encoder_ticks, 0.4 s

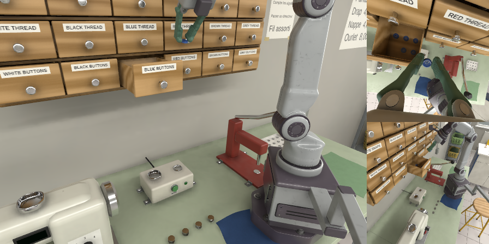R joints -12 -3 74 -27 90 54, 358 -26 570, 38 -39 -84, -72 -69 0, 19. Camera 207 621 610, 21 -88 -42, -97 -23 1
1911,2014,2893,1736,3069,2659,19

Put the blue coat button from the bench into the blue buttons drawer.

1894,2173,2764,1766,3076,2673,16
